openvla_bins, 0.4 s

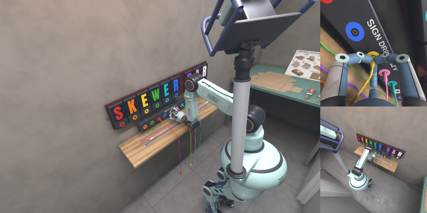R 102 48 1325, -61 -35 71, 61 -78 14, 6, tips 0 -12 131, 8 5 132, -11 6 132. Base. Camera 1661, -10 -82 -56

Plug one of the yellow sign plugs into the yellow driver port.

128 128 128 128 128 128 44 128 117 131 141 135 132 117 134 132 128 128 128
